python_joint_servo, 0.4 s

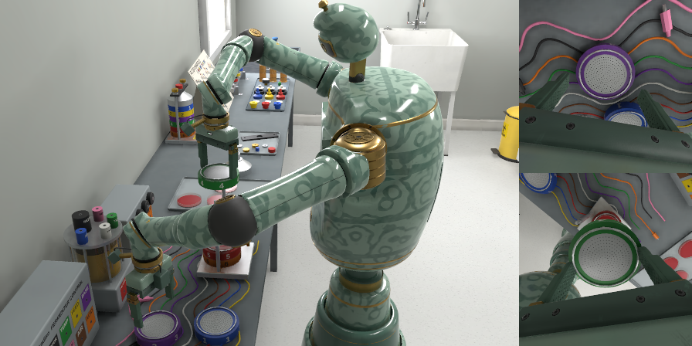R joints 119 9 -104 99 139 -91 55, 401 17 307, 0 1 -100, 83 -56 -1, 96. L joints 89 45 -111 81 111 -77 36, 511 313 80, -2 2 -100, -39 -92 -1, 105. Torso joints 371. Base. Camera 153 1244 920, 10 -89 -45, -99 -11 -1
right.servo_j([2.077, 0.164, -1.821, 1.723, 2.428, -1.592, 0.955])
right.gripper.move(0.096)
left.servo_j([1.558, 0.788, -1.939, 1.422, 1.938, -1.351, 0.630])
left.gripper.move(0.105)
torso.move(0.371)
base.move(0.000, 0.000, 0.000)

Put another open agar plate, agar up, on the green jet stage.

right.servo_j([1.985, 0.156, -1.868, 1.746, 2.293, -1.513, 0.969])
right.gripper.move(0.088)
left.servo_j([1.487, 0.754, -1.945, 1.359, 1.894, -1.277, 0.592])
